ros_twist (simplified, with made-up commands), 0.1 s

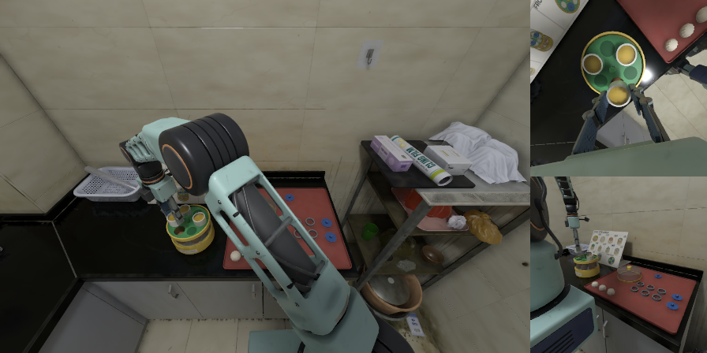R 441 451 203, 0 -1 -100, -52 -86 1, 46. Base. Camera 4 133 763, 75 -2 -66, -2 -100 0

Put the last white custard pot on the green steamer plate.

twist: {linear: {x: -0.001, y: 0.010, z: -0.009}, angular: {x: 0.00, y: 0.00, z: 0.00}}
gripper: {position: 0.037}
cmd_vel: {linear: {x: 0.000, y: 0.000}, angular: {z: 0.00}}
